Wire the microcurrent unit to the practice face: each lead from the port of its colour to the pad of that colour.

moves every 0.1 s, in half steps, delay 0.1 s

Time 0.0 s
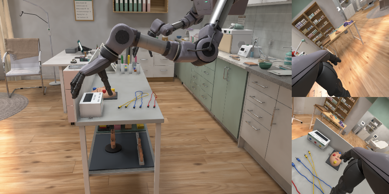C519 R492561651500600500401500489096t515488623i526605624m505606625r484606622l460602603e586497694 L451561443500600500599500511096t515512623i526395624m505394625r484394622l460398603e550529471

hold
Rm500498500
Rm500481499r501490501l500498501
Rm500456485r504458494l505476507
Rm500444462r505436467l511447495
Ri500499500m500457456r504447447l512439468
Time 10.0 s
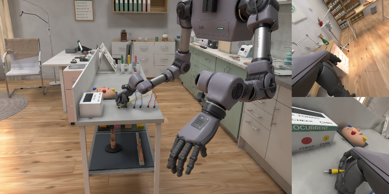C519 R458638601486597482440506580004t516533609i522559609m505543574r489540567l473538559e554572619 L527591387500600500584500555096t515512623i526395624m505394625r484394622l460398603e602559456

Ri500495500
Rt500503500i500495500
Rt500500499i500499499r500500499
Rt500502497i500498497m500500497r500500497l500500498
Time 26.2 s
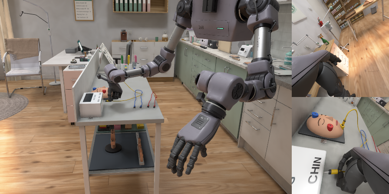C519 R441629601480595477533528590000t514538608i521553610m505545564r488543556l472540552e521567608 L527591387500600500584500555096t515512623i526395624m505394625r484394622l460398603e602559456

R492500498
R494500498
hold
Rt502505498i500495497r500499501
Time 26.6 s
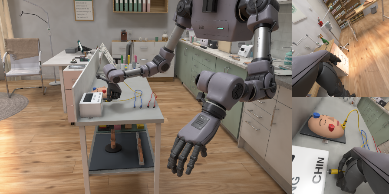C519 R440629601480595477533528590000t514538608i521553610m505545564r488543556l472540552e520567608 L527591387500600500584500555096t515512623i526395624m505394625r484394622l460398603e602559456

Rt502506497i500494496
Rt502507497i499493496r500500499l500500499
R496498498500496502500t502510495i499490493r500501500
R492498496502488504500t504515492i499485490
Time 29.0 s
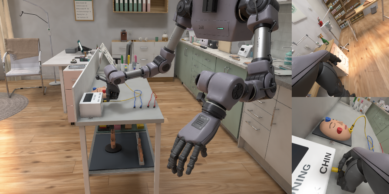C519 R437629600481596478516526595000t514541607i521554611m505545563r488543556l472540551e521567606 L527591387500600500584500555096t515512623i526395624m505394625r484394622l460398603e602559456

hold
hold
R500500498500500500500
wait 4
Rt503511494i499486490m500499502r500499502l500500501
Rt502500498i500498495m500499507r500498506l500499504
Rt501490501i501507498m500500508r500499507l500500506
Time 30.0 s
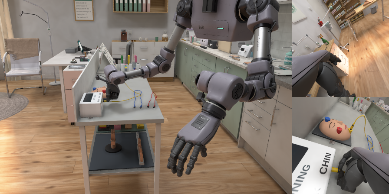C519 R437629600481596478517526595000t514541608i521554611m505544564r488542557l472540551e521567606 L527591387500600500584500555096t515512623i526395624m505394625r484394622l460398603e602559456

Rt501489502i501509499m500501507r500500507l501498507
Rt501489502i501509500m500500506r500499505
R500500502t500495501i500504501
Rt500499499
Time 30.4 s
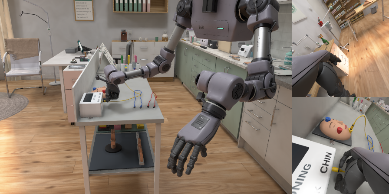C519 R437629600481596478517526595010t516529609i522564609m505544573r489541565l473538559e521567606 L527591387500600500584500555096t515512623i526395624m505394625r484394622l460398603e602559456

R500498502i500499500
R500486502t500501500
R504472504500498502500
R514462508500492502500
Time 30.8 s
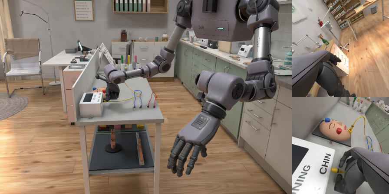C519 R437627600481596478517526595009t516529608i522563609m505544574r489540566l473538559e521567607 L527591387500600500584500555096t515512623i526395624m505394625r484394622l460398603e602559456

R530460510502482502500
R544466512502464504500
R554474510504446506500
R560484509504436506500
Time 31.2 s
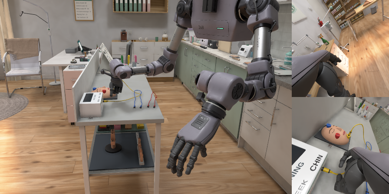C519 R444619602482595475498525597009t516530609i522563609m505544574r489540566l473538559e528569615 L527591387500600500584500555096t515512623i526395624m505394625r484394622l460398603e602559456

R560492507504434508500
R558498508504434508500
R558500508504434508500
R558506508504434508500
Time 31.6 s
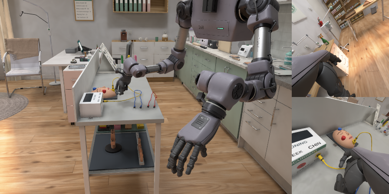C519 R456618603490596473453520586009t516530609i522563609m505544574r489540566l473538559e545568629 L527591387500600500584500555096t515512623i526395624m505394625r484394622l460398603e602559456

R556510506504434508500
R552514506504434508500
R552518506504432508500
R548522506504434508500
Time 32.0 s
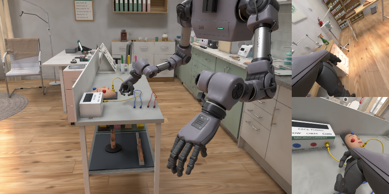C519 R468620604498596473418514556009t516530609i522563609m505544574r489540566l473538559e559561643 L527591387500600500584500555096t515512623i526395624m505394625r484394622l460398603e602559456

R546528504504436508500
R538532502504442506500
R530534502502450506500
R516532502500464504500
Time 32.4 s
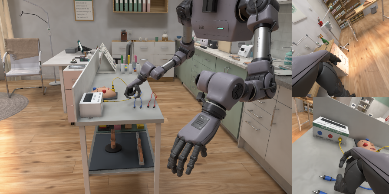C519 R477626605504597477402508516009t516530609i522563609m505544574r489540566l473538559e566553653 L527591387500600500584500555096t515512623i526395624m505394625r484394622l460398603e602559456

R508528502500478502500
R502516500500490502500
hold
hold
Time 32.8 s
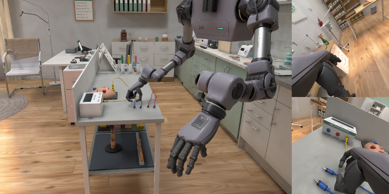C519 R479630605505597478400506502009t516530609i522563609m505544574r489540566l473538559e567553654 L527591387500600500584500555096t515512623i526395624m505394625r484394622l460398603e602559456

hold
R500514492500508498500
R500526486502514498500
R502532486
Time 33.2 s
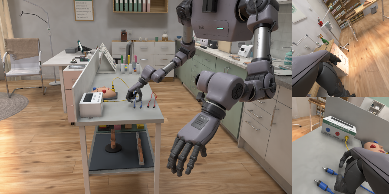C519 R479632604505597478400506505009t516530609i522563609m505544574r489540566l473538559e567553652 L527591387500600500584500555096t515512623i526395624m505394625r484394622l460398603e602559456

R502530492500504500500
R500524500
R500518500
hold
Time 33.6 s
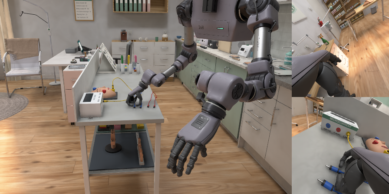C519 R479637603505597478401507509009t516530609i522563609m505544574r489540566l473538559e569558645 L527591387500600500584500555096t515512623i526395624m505394625r484394622l460398603e602559456

hold
hold
Ri500500501
Ri500499501
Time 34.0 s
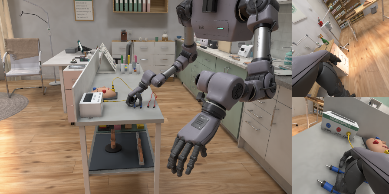C519 R479638603504597478401506508009t516530608i522563609m505544574r489540566l473538559e569559645 L527591387500600500584500555096t515512623i526395624m505394625r484394622l460398603e602559456

Rt500504500i500496501
R502500502i500495500
Rt500504500i500495500
Rt500503500i500495500
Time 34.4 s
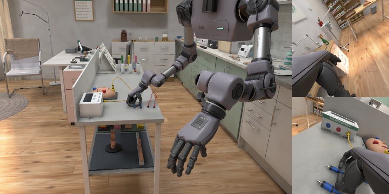C519 R479638603504597478401506509004t516533609i522559610m505544574r489540566l473538559e569559645 L527591387500600500584500555096t515512623i526395624m505394625r484394622l460398603e602559456

Rt500503500i500495500
Ri500495500
Rt500503500i500495500
Rt500500499i500499499
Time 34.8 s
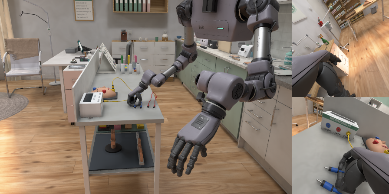C519 R479638603504597478401507509000t516535609i521554610m505544574r489540566l473538559e569559645 L527591387500600500584500555096t515512623i526395624m505394625r484394622l460398603e602559456

R500500500t500503498i500497498m500500498r500500499l500500499
R500494500t501506496i500495495m500500497r500500497l500500497
R500482500t501507496i500494496
R492468504504500502500t501504499i500497498m500500497r500500497
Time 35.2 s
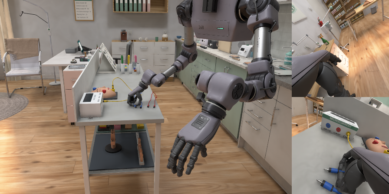C519 R479637603505597478401507509000t515536607i521553609m505544572r489540564l473538557e569558645 L527591387500600500584500555096t515512623i526395624m505394625r484394622l460398603e602559456

R482456510508498504500i500497499m500500497r500500497l500500498
R462446520520496510500m500500497l500500498
R444442532532496518500i500496498m500500497r500500497l500500498
R426438543542494522500m500500497r500501497l500501498
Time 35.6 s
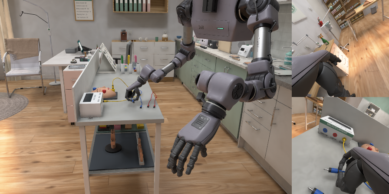C519 R474628606500599488400501507000t515537608i521553609m505544569r489540561l473538555e567556650 L527591387500600500584500555096t515512623i526395624m505394625r484394622l460398603e602559456

R418442547544494524500t501505498i500495497m500500497l500501498
R412444551546494526500i500494497m500500497r500501498 L500500500
R410452553546494524500t501507497i499493496m500500497r500501498l500501498
R410458555546494524500t501508496i499492495
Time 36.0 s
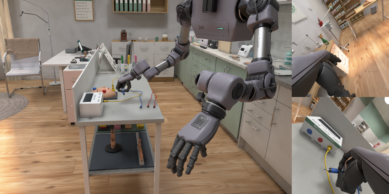C519 R456616618484597518401483501000t515537608i521553609m505544565r488541558l473538553e557555652 L527591387500600500584500555096t515512623i526395624m505394625r484394622l460398603e602559456

R406460557546494526500t502509496i500491495m500501498r500501499l500501499
R406464559548494526500r500501499l500501499
R406468557548494526500
R404472559548494526500
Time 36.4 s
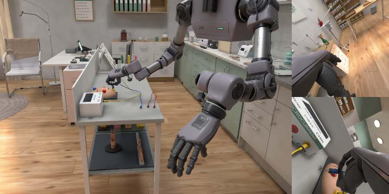C519 R437607631467582547406469488000t514537608i521552609m505545563r488543556l472540551e546556651 L527591387500600500584500555096t515512623i526395624m505394625r484394622l460398603e602559456

R404476559548494526500
R405484561552492528500
R404492559554492530500
R420506551550492526500
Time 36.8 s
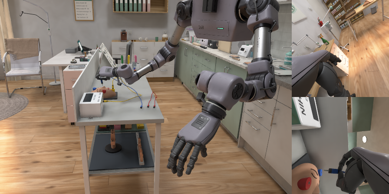C519 R416601644452553570413459471000t514537608i521552609m505545563r488543556l472540551e534557645 L527591387500600500584500555096t515512623i526395624m505394625r484394622l460398603e602559456

R436518541544494522500
R464526524530494516500
R482528510518496510500
R494520502
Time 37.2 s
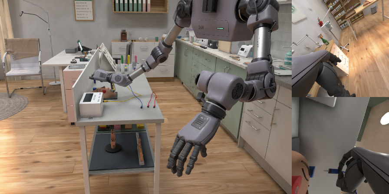C519 R405604652443525579421457456000t515538608i521552610m505545563r488543556l472540551e519557636 L527591387500600500584500555096t515512623i526395624m505394625r484394622l460398603e602559456

R498508500
hold
hold
R496508506
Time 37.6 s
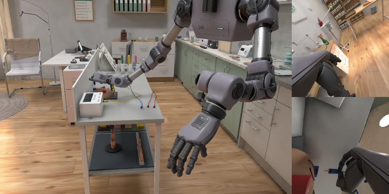C519 R404605652443523579421458455000t514538608i521552610m505545563r488543556l472540551e517557633 L527591387500600500584500555096t515512623i526395624m505394625r484394622l460398603e602559456

R494516510
R496516508
R500512502
R500510500
